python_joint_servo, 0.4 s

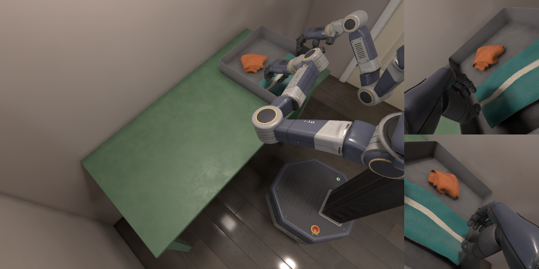R joints 62 13 -34 118 21 -87 -14, 439 -342 923, 10 -1 -99, 99 -9 10, 31, tips 15 24 124, 21 71 126, 4 71 125, -12 70 122, -28 72 109. L joints -1 68 -87 89 26 -82 78, 472 -120 922, 9 -2 -100, -97 22 -9, 24, tips 15 -29 124, 21 -68 125, 4 -68 125, -13 -64 122, -28 -66 109. Torso joints 592. Base. Camera 279 609 1707, 34 -35 -87, -81 -58 -8
right.servo_j([1.077, 0.228, -0.593, 2.058, 0.368, -1.517, -0.237])
right.gripper.move(0.031)
right.move_thumb(0.015, 0.024, 0.124)
right.move_index(0.021, 0.071, 0.126)
right.move_middle(0.004, 0.071, 0.125)
right.move_ring(-0.012, 0.070, 0.122)
right.move_little(-0.028, 0.072, 0.109)
left.servo_j([-0.016, 1.186, -1.522, 1.557, 0.461, -1.436, 1.366])
left.gripper.move(0.024)
left.move_thumb(0.015, -0.029, 0.124)
left.move_index(0.021, -0.068, 0.125)
left.move_middle(0.004, -0.068, 0.125)
left.move_ring(-0.013, -0.064, 0.122)
left.move_little(-0.028, -0.066, 0.109)
torso.move(0.592)
base.move(0.000, 0.000, 0.000)

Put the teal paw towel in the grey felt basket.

right.servo_j([1.132, 0.371, -0.573, 2.151, 0.508, -1.620, -0.172])
right.gripper.move(0.043)
right.move_thumb(0.015, 0.018, 0.125)
right.move_index(0.021, 0.076, 0.126)
right.move_middle(0.004, 0.076, 0.126)
right.move_ring(-0.012, 0.077, 0.122)
right.move_little(-0.028, 0.079, 0.109)
left.servo_j([0.028, 1.281, -1.480, 1.705, 0.464, -1.541, 1.377])
left.gripper.move(0.044)
left.move_thumb(0.015, -0.017, 0.124)
left.move_index(0.021, -0.076, 0.125)
left.move_middle(0.004, -0.077, 0.125)
left.move_ring(-0.013, -0.077, 0.122)
left.move_little(-0.028, -0.079, 0.109)
